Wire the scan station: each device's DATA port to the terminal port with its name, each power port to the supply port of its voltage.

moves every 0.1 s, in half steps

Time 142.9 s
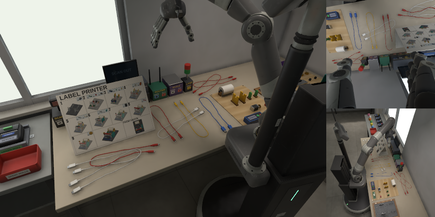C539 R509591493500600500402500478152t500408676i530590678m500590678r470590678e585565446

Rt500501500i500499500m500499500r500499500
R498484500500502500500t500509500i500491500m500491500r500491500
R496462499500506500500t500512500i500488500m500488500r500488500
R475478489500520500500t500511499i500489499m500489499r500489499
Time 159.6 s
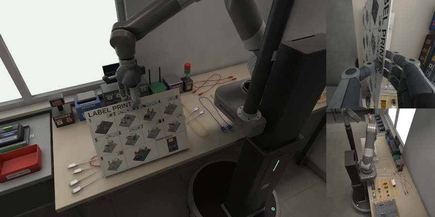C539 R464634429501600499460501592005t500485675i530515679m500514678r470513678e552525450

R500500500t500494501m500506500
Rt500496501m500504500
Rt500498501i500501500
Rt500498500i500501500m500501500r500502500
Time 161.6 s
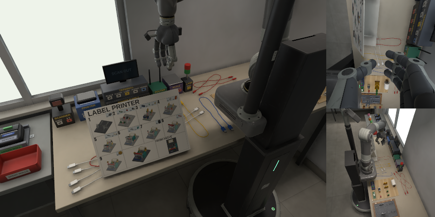C539 R502609467499600500460500592022t500476676i530522678m500522678r470522678e595511449

hold
R498502499
hold
hold
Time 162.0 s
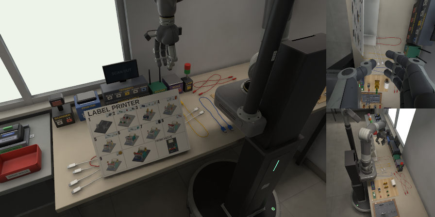C539 R502609467500600500460500592023t500476676i530522678m500522678r470522678e595511449

Rt500499500i500502500m500501500r500502501
Rt500488504i500518504m500512503r500519505
Rt500465507i500554503m500534506r500554504
Rt500448504i500584489m500553503r500584489
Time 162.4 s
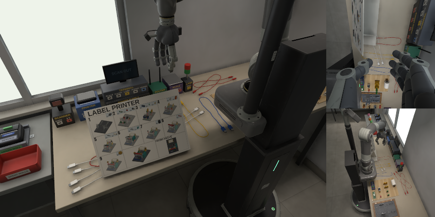C539 R502609467500600500460500592062t500458682i530555684m500543684r470555685e595511449

Rt500445497i500576481m500551497r500575480
Ri500546481m500538493r500544481
Ri500519488m500520495r500519488
Rt500488496i500507494r500514489
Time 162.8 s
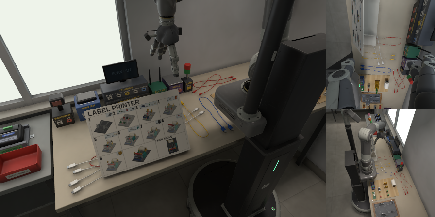C539 R502609467500600500460500592152t500413678i530617664m500589678r470616664e595511449

Rt500492497i500506495
R503494503t500501499i500507493m500495500
R511476512t500510499m500488500
R524466525t500511500
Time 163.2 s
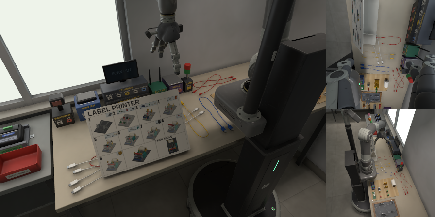C539 R504606469500600500460500592142t500416677i530620662m500582679r470624657e596510448

R548498548t500510499m500490499
R565538569502500501500t500508499m500490499
R573554577t500507500m500489500
R575554577502500500500t500506500m500488500
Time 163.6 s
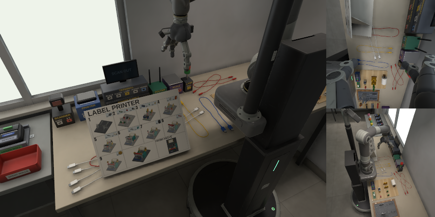C539 R518613484499600501460498592120t500425676i530619662m500569678r470625657e603510446

R575554577504500501500t500507500m500488500
R575554577t500507500m500488500
R575554577504500499500t500508500m500488500
R574554579504500499500t500508499m500488500
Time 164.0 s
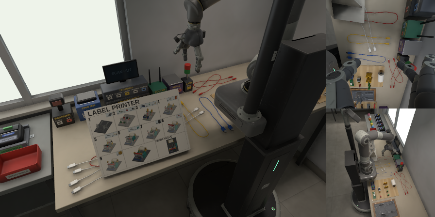C539 R535626501498600503460496592098t500433676i530619662m500555678r470625657e606510446

R573554577504500501500t500509500m500488497
R575554577t500509500m500488491
R575554577504500501500t500509500m500487485
R574554579t500510500m500488486
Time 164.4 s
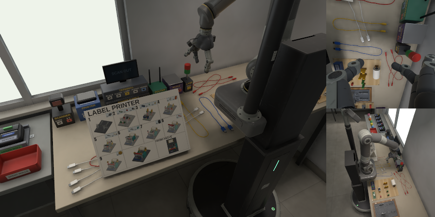C539 R552638518497600505460494591071t500442676i530619662m500537667r470625657e603510450

R573554577504500499500t500510500m500489491
R575556577504500501500t500510495m500492496
R575554577504500501500t500512489m500498498
R576554579t500512485m500497499
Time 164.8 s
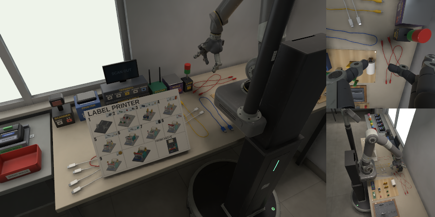C539 R569650535496600506460493591049t500457670i530619662m500529660r470625657e595512462

R574554579504500501500t500513486
R572554580t500510491
R573554577504500501500t500508495
R573556577506500501500t500500502i500505495m500497499
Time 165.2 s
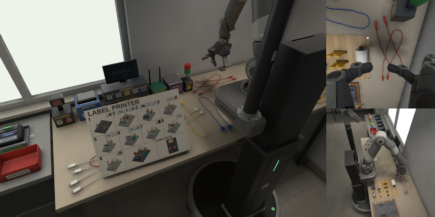C539 R585662552495600508460491591035t500469657i530619662m500527660r470625657e590517480

R574556579t500499503i500503498m500489496r500495504
R574554579t500501500i500505495m500500501r500500499e510544588
R572554580504500501500t500503499i500505496r500501499e520546586
R572554580i500504496m500506502
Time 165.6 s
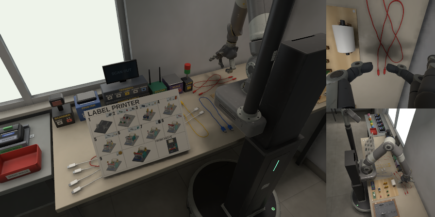C539 R602674570495599510460489591033t500469658i530623658m500525660r470624657e593527500

R572554580504500501500i500502498
R564554573505500503500
R544556549
R520550526
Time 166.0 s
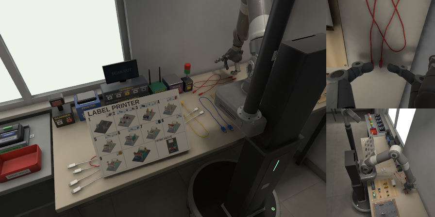C539 R615687582494599511460487591034t500470658i530624657m500527660r470625657e602538516

R503528512
R499508504
hold
hold
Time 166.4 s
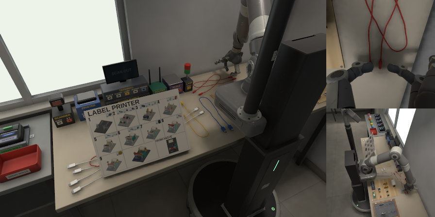C539 R615689583494599512460487591034t500470658i530624657m500527660r470625657e603541519

R498500500502500500500
Rt500502499m500499500
R499514504t500506499m500495500
R500536508
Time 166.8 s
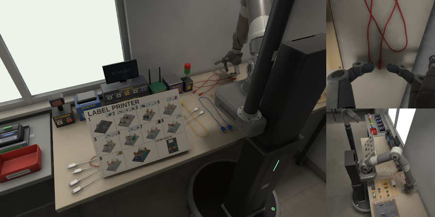C539 R615691584494599513460486591029t500473658i530625657m500525660r470625657e603542519

R500546510t500504500m500495500
R500540508t500503500m500495500
R499532504m500495500
R499526502t500503500
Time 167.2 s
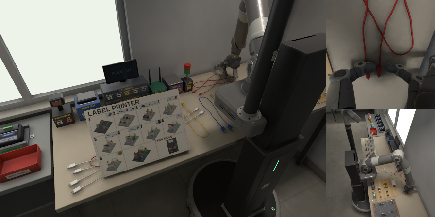C539 R615700585494599513460486591019t500476658i530625657m500519660r470625657e605548525

R499518502t500504500
Rt500499500
Rt500501500i500498502m500496499r500498502
Rt500502498i500494505m500493497r500493506
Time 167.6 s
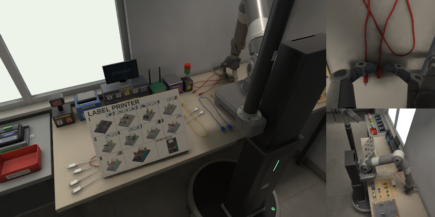C539 R615701586495599513460486591015t500478657i530624658m500516659r470624657e605549526

Rt500504499i500493506m500493497r500493506
Rt500505498i500492506m500493497r500492506
Rt500505499i500492506m500495498r500492506
Rt500504499i500492506m500496499r500492506
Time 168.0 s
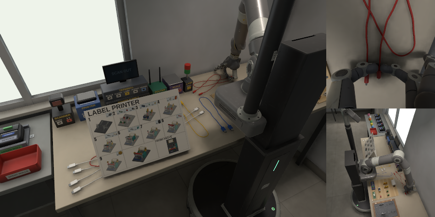C539 R615701586495599513460486591002t500482656i530614665m500508656r470614665e605550526

Rt500504500i500492505m500496500r500492505
Rt500504500i500492505r500492505
Ri500492505m500497500r500492505
Rt500505499i500492505m500495498r500492505
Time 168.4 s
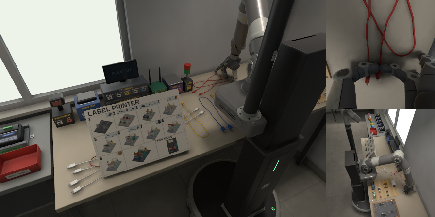C539 R615701586495599513460486591000t500485656i530605671m500507658r470605671e605549526

Ri500492505r500492505
Ri500492504m500494498r500494503
Rm500495498
Rt500502500i500497501m500497499
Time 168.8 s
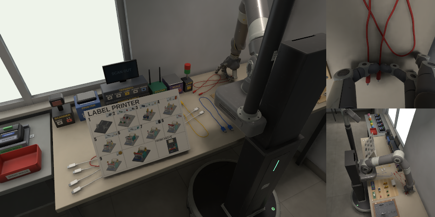C539 R615701586495599513460486591000t500486657i530597676m500507659r470598675e605549526

Rt500503499m500496498r500498500
Rt500504499i500499500m500495498r500498501
Rm500494497
R497490497t500505498m500493496r500499501
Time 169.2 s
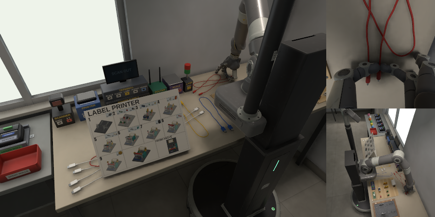C539 R615701586494599513460486591000t500486657i530596676m500507659r470596676e605549526

R489466488i500499501
R477444472500494500500t500503499i500499501m500495498r500498500
R464440451500476502500i500501500m500496498r500500499
R454448433500460502500t500502499i500503499r500503498
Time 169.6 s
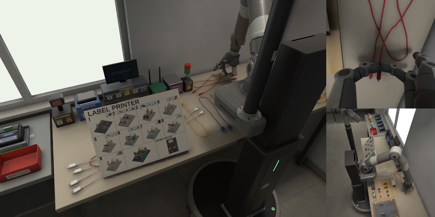C539 R608690577492599513449485585000t500486657i530596676m500507660r470594676e604540518

R450454425500452502500t500503499i500504498r500505498
R446456420500450502500i500502499m500495497r500503499
R444458419500448502500t500504498i500499500m500494497r500499500
R446462418500448502500i500497501m500493496r500497501e499458441
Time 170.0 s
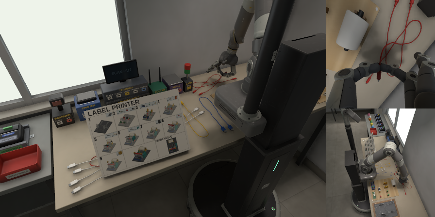C539 R596680560487599510421483559000t500486658i530597675m500507660r470597675e606528504

R446468416500446502500t500505497m500492495
R443474415499442502500r500499501
R443480415499438502500r500499501
R436490420499442502500i500499500
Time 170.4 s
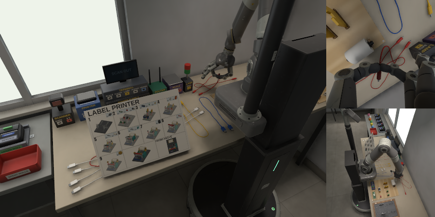C539 R583675541483598504403482518000t500487657i530595676m500507660r470595676e606521492

R422504432499450502500
R412516447499460502500
R406526458499466502500
R405532465499470502500t500505498m500493496r500499500
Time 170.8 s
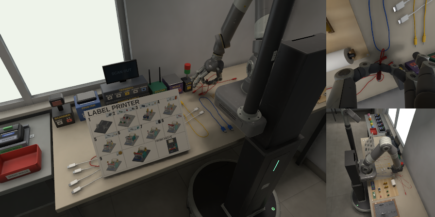C539 R564679529482598498402481489000t500487657i530594676m500507660r470595676e600522493

R404532467499470502500t500504498
R402532467499470502500
R404532467499470502500t500505497m500491495
R407534472501472504500
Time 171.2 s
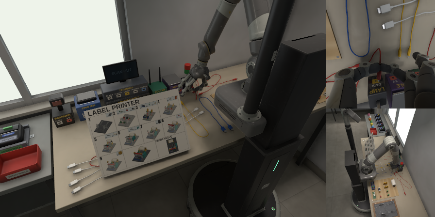C539 R542686522482598493408480467000t500487658i530594676m500507660r470594676e588528501

R415536481501476504500
R430536492500484502500
R450538507500492502500
R473532515
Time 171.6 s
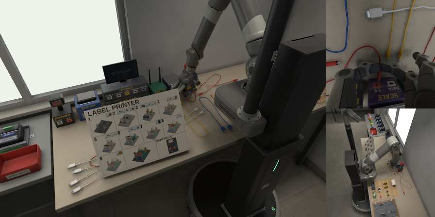C539 R528695522482598491412480457000t500487658i530594676m500507660r470594676e576536507

R490516511
Rt500504498m500493496
Rt500503499m500495498
Rt500502499i500504499m500496498r500504499
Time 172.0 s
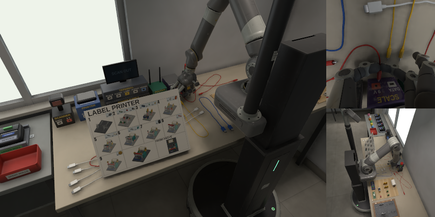C539 R528696522481598491412479457000t500487658i530595676m500507660r470594676e575538509

R500498502i500506497r500507497
R501496504i500507497r500507497
R502496508i500506497r500506497
R502496510
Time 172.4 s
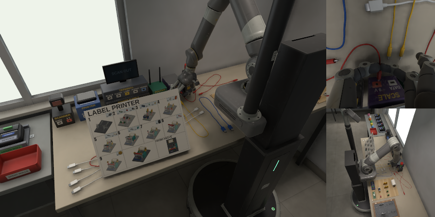C539 R528695524481598491412479457000t500487658i530602673m500507660r470602673e576538509

R502496510
R502496508
R502496508i500502499r500502499
R500502508
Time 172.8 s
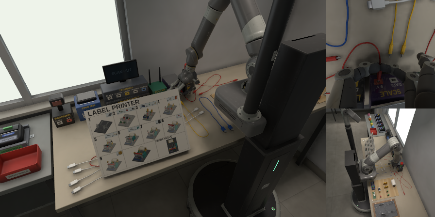C539 R528695526481598491412479457000t500487658i530604672m500507660r470604672e577537509

R496506507
R496506507
R497502505e489502496
R499498504e492498494
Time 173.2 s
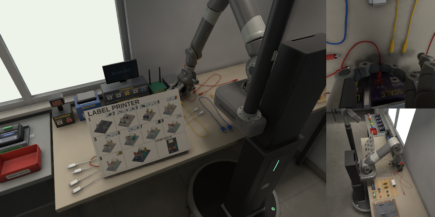C539 R528696527481598491412479457000t500487658i530605671m500507660r470605672e575538510

R497494505502502500500e499496494
R499492506504504501500e503492493
R499490506505504503500
R497490507505504503500t500504498i500498501m500495497r500498501
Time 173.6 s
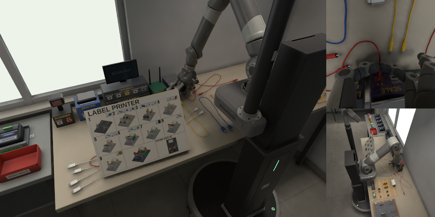C539 R528694527480598494411479459000t500486658i530605671m500508660r470605672e576537509

R496492511i500495503m500494496r500496502
R495496514t500505497i500494503m500493496r500495502
R495498515i500494503m500491495r500495503
R495498515t500506497i500495502r500494503
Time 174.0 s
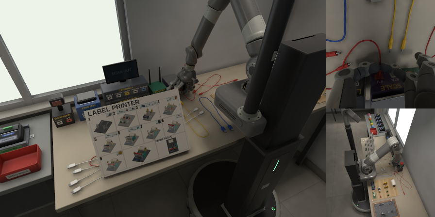C539 R527693528480598494411479459000t500486658i530599675m500508660r470600674e576537508

R494496518i500496502
R492496520
R491498523i500498501r500498501
R489496525
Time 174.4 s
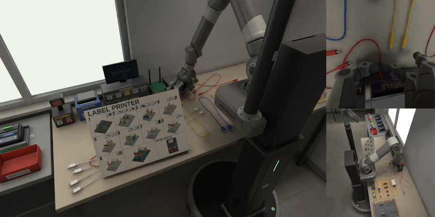C539 R527693529480598494411479459000t500486659i530595676m500508661r470596676e576537509

R490496527
R488496529
hold
hold
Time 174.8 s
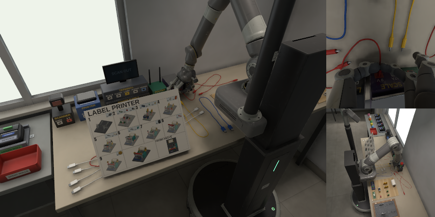C539 R527693529480598493411479459000t500486659i530595676m500508661r470596676e576538509

R495496514
R500498500m500490494r500499500
R501498498t500504497i500507496m500495496r500505497
Rt500499498i500519489m500503498r500512493
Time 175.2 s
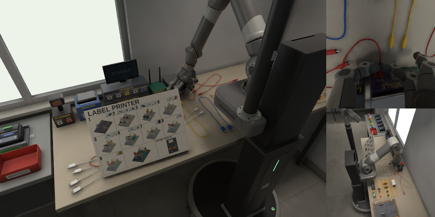C539 R527693529479598495411479459000t500486659i530598674m500508661r470597675e576537509

R502498500t500495499i500521488m500508499r500524485
Rt500495499i500517489m500509499r500518489
Rt500495500i500514489m500507501r500515490
Rt500498500r500512491
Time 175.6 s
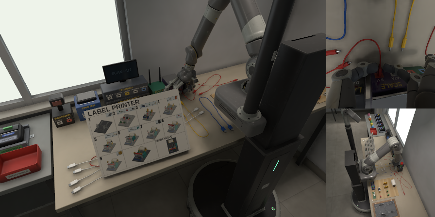C539 R527693529479598495411479459012t500481658i530620660m500517660r470619662e576537508

Rr500508493
R501498496t500496500m500504500r500504496
R508480480500496500500t500495500m500505500r500501499
R516460463502490500500
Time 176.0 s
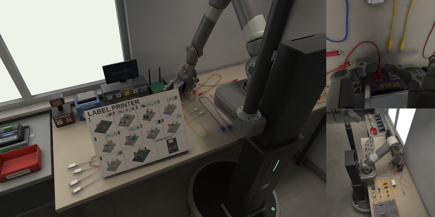C539 R528690526480598495412479457019t500478657i530624657m500521660r470625657e577535507

R525450457502486500500
R529450465502482501500
R536456486503464503500
R542464505503444505500
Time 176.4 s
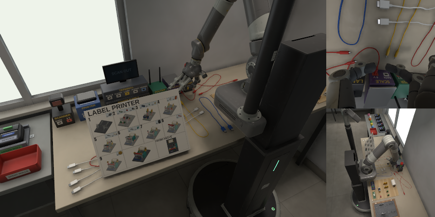C539 R535680521479598493424480438022t500476657i530624657m500522660r470625657e586526498

R547474526504432507500e571498514
R550482540504428507500e569508525
R550484548504424509500e570516529
R553484551504420509500e568518529
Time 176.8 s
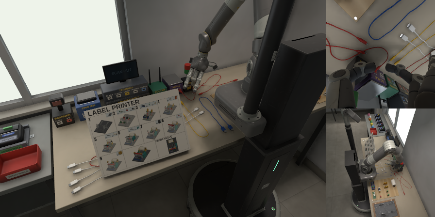C539 R546675529479597485472479406022t500476657i530624657m500522660r470625657e602527502

R555482553507418511500e564520526
R554484553507420511500e559522525
R539492542506436507500e561532531
R524500531503454503500e571546539
